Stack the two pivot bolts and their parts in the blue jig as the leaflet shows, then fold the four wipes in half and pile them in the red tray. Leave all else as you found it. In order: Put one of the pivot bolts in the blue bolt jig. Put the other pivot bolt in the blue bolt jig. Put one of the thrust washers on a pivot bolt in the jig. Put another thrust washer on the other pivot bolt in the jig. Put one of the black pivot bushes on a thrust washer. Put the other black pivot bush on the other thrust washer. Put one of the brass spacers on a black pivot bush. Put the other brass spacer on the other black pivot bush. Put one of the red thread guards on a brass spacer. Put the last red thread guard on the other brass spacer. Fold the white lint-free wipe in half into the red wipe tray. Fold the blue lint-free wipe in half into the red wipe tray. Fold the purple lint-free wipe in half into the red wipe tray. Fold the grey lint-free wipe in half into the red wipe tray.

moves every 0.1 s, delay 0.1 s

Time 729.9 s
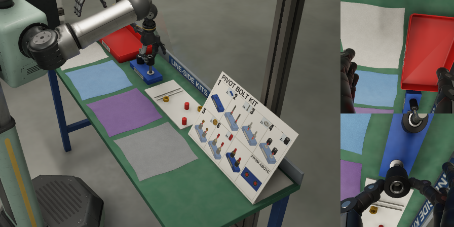C540 R478776683500600500560500580035t500473644i523578645m500525646r477578645e471677613 L403749757500600500586500551126t500576645i523426647m500426647r477426647e334661734

R499504499
R500505498
R500505498
R500504499
R499503499
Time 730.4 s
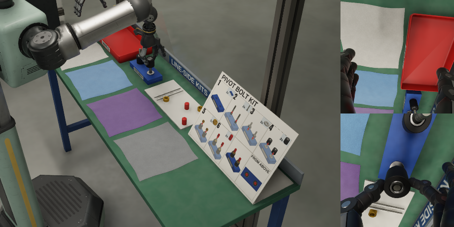C540 R478779683500600500560500580035t500473644i523578645m500525646r477578645e471679613 L403749757500600500586500551126t500576645i523426647m500426647r477426647e334661734

R499504498
R500505498
R500505498
R499504499
R499504499
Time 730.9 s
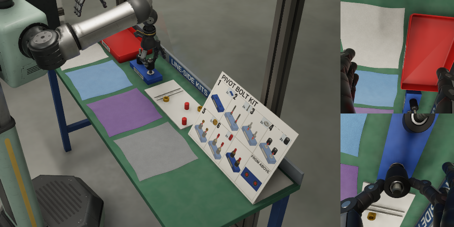C540 R478781683500600500560500580035t500473644i523578645m500525646r477578645e471681614 L403749757500600500586500551126t500576645i523426647m500426647r477426647e334661734

R500504499
R500504499
R499504499
R499504498
R500504498e497501505
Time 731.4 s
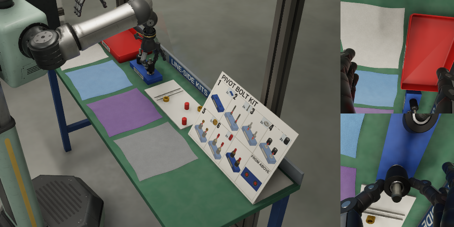C540 R478785683500600500560500580035t500473644i523578645m500525646r477578645e471683614 L403749757500600500586500551126t500576645i523426647m500426647r477426647e334661734

R500504498
R499504499
R499504499
R500503499
R500502498
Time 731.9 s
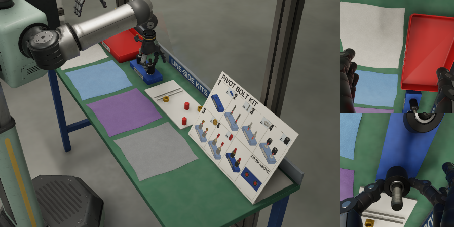C540 R478787683500600500560500580035t500473644i523578645m500525646r477578645e471683615 L403749757500600500586500551126t500576645i523426647m500426647r477426647e334661733

R499501498
R499502498
Rt500512497m500480493r500499500
R500499499
hold
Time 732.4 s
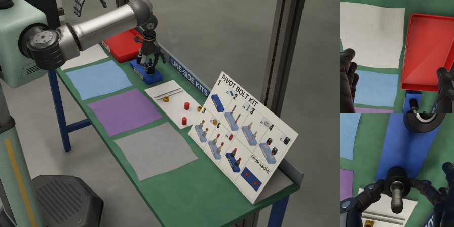C540 R478788683500600500560500580034t500473644i523578645m500525646r477577645e471684615 L403749757500600500586500551126t500576645i523426647m500426647r477426647e334661733

hold
R499499498
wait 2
Rt500511498i500501500m500482495r500501500
Rt500502502i500506497m500495501r500507497
Rt500478506i500514492m500514505r500512494
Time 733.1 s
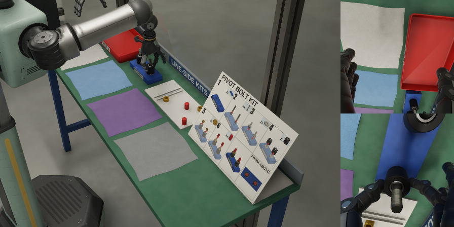C540 R478788683500600500560500580035t500472645i523579645m500525646r477578645e471684615 L403749757500600500586500551126t500576645i523426647m500426647r477426647e334661733

Rt500461503i500517489m500536503r500519488
Rt500457498i500513491m500542499r500514491
Rt500469495i500510493r500511492
Rm500519496r500507494
Ri500505497r500506496
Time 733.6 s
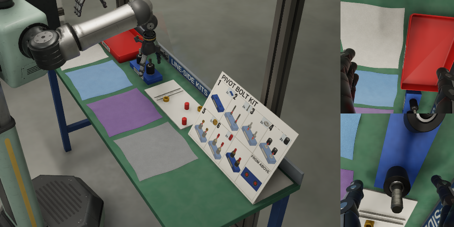C540 R478788683500600500560500580120t500429647i523598633m500567648r477598633e471684615 L403749757500600500586500551126t500576645i523426647m500426647r477426647e334661733

Ri500504497m500505499
R500498499t500501499m500497500
R500495499t500505499i500501499m500492500
R499491499t500508499m500490499
R499486498t500509499m500490499
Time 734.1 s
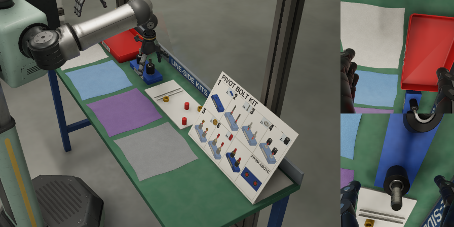C540 R478787683500600500560500580123t500428646i523603629m500569647r477603629e471684615 L403749757500600500586500551126t500576645i523426647m500426647r477426647e334661733

R499480498t500510500m500490500
R500473499t500508500m500490500
R500469498t500507500m500489500
R500469495t500506500m500489500
R502472491500502500500t500507499m500489497
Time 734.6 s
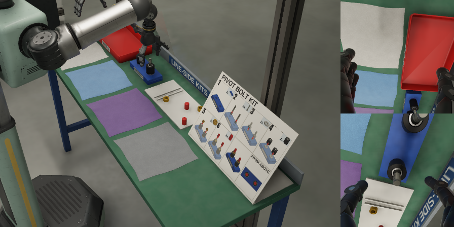C540 R478774683500600500560499580092t500442645i523603629m500551647r477603629e471677613 L403749757500600500586500551126t500576645i523426647m500426647r477426647e334661733

R507480482500505500500t500508500m500489493e504487487
R510490474499508500500t500508500m500489489
R512497470500509500500t500509498m500490487
R512501470500509501500t500509495m500490491
R511501470500509501500t500509492m500497496
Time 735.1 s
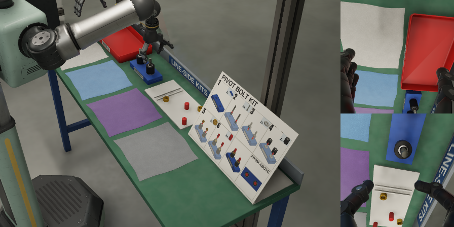C540 R482767673501600500568499573065t500451645i523603629m500534635r477603629e475672602 L403749757500600500586500551126t500576645i523426647m500426647r477426647e334661734

R511502470500509500500t500509489m500497499
R511502471500509500500t500509488m500497500
R512502470499509500500t500510491m500497499e506501477
R511502470499509500500t500504500i500499500m500497499e505501478
R511502470500509500500t500495504i500499500m500499499e505502476
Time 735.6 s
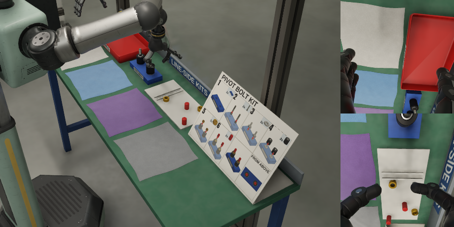C540 R490769656500600500580500559041t500468629i523603629m500527631r477603629e480673587 L403749757500600500586500551126t500576645i523426647m500426647r477426647e334661734

R511502470500509500500t500497499i500501500
R512503471500509500500t500502497m500501500
R511506471500509500500t500505497
R509512475500509500500
R506520483500509500500t500503500
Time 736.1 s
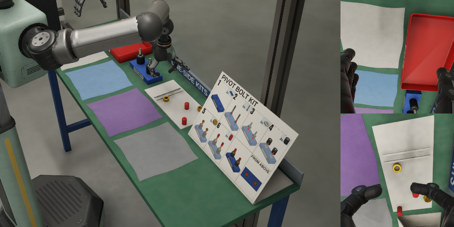C540 R496771641500600500590500545041t500469629i523603629m500527630r477603629e482675572 L403749757500600500586500551126t500576645i523426647m500426647r477426647e334661733

R503527490499509500500
R501530496499507500500e502513508
R499529499500505500500
R499523500
R499517499
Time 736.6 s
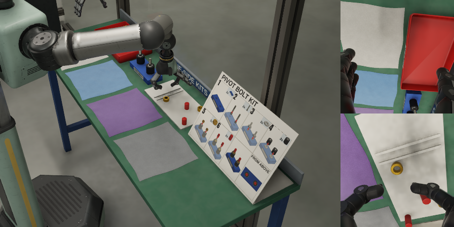C540 R497786637499600499595501533039t500471629i523603629m500527630r477603629e484682571 L403749757500600500586500551126t500576645i523426647m500426647r477426647e334661733

R499511499
R499507499
R499503500
hold
hold
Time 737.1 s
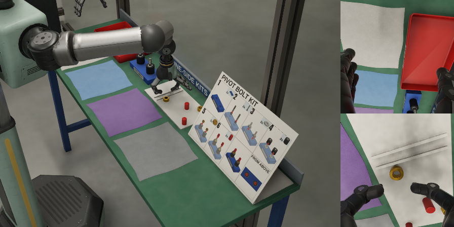C540 R497791637500600500595500533039t500471629i523603629m500527630r477603629e484685572 L403749757500600500586500551126t500576645i523426647m500426647r477426647e334661733

R499500499
R499502499
R499505500
R499507500
R499510500e501511504
R499512500e501514504
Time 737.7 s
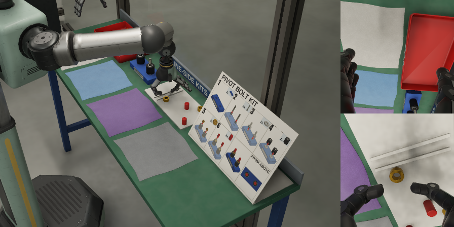C540 R497793637500600500594500533039t500471629i523603629m500527630r477603629e484687573 L403749757500600500586500551126t500576645i523426647m500426647r477426647e334661733

R500513499e501512503
R499513499
R499511500
R499509500500500499500
R499506499
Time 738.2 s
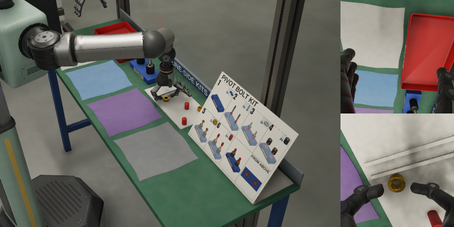C540 R497800637499600500594501533039t500471629i523603629m500527630r477603629e485692574 L403749757500600500586500551126t500576645i523426647m500426647r477426647e334661733

R499503499
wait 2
Rt500501500m500499501
Rt500505500m500495501
Rm500495500
Rm500495500
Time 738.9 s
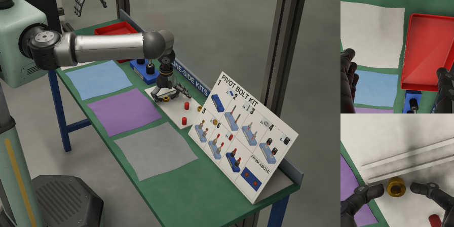C540 R497802638500600500595500533036t500472629i523603629m500526631r477603629e485693574 L403749757500600500586500551126t500576645i523426647m500426647r477426647e334661733

Rt500503500m500495500
Rt500503500m500495500
Rm500495500
Rt500501500m500495500
Rt500500498i500499501m500497498r500499501
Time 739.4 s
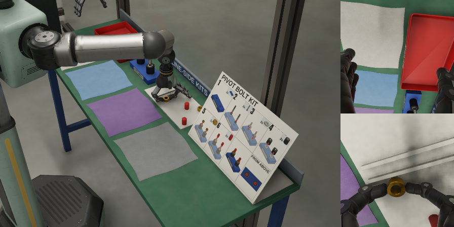C540 R497802638500600500595500533024t500477630i523603629m500519631r477603629e485693574 L403749757500600500586500551126t500576645i523426647m500426647r477426647e334661733

R499500499t500502498i500495505m500495497r500495504
Rt500504497i500494505m500494496r500494505
Rt500504498i500494505r500494505
Rt500505498i500494505m500493497r500494505
Ri500494505r500494505
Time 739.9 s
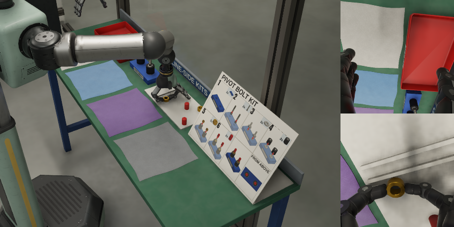C540 R497803637500600500595500533023t500477628i523598633m500517630r477597634e485693574 L403749757500600500586500551126t500576645i523426647m500426647r477426647e334661733

Ri500494505r500493505
Ri500493505
Rr500493505
hold
R499499499
R498498499i500494504r500493504
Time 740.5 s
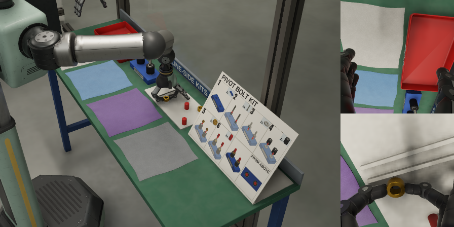C540 R498802638501600500595499533023t500477628i523593637m500517630r477593637e485693574 L403749757500600500586500551126t500576645i523426647m500426647r477426647e334661733

R498497499
R499495499
R499492499i500496503r500493504
R499490499i500496502r500493504
R499489500i500498501r500493503
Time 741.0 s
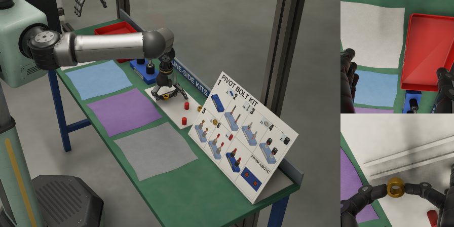C540 R497799637501600500594500533023t500477628i523588641m500517630r477585642e485692573 L403749757500600500586500551126t500576645i523426647m500426647r477426647e334661733

R499489500
R499490500i500498501r500496502
R499492499
R499494500
R500496500t500505499i500498501
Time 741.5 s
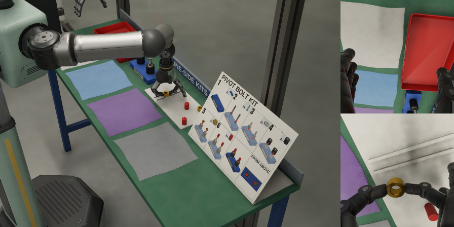C540 R497795637500600500595500533022t500477628i523584643m500517630r477578645e485690572 L403749757500600500586500551126t500576645i523426647m500426647r477426647e334661733

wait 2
Ri500498501
hold
R499498499
R499495499
R499491499
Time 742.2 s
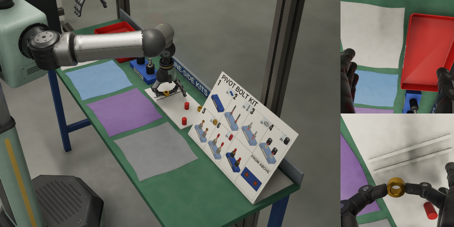C540 R497794637500600500594500533022t500477629i523582644m500517630r477578645e485690572 L403749757500600500586500551126t500576645i523426647m500426647r477426647e334661733

R499486499
R499480500
R498473500e499487498
R498469500e498483499
R498466502500497500500e498484500
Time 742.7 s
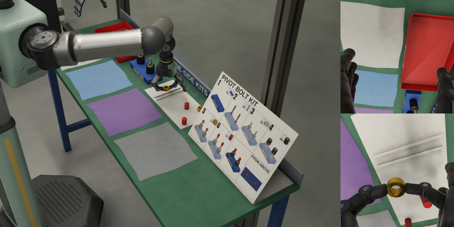C540 R497786638500600500595500533022t500477629i523581644m500517630r477578645e484686570 L403749757500600500586500551126t500576645i523426647m500426647r477426647e334661733

R496467505500494501500e497484506
R493471512500493500500
R490476520500493500500e496484520
R488483525499493500500e494481529
R486489528500493500500
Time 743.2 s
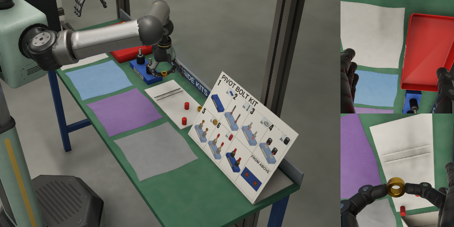C540 R495770643500600500591500541022t500477629i523581644m500517630r477578645e483677573 L403749757500600500586500551126t500576645i523426647m500426647r477426647e334661733

R485495529500493500500
R486498529500493500500
R485499530500492500500
R485499530500492500500
R485499530501493500500e490498532
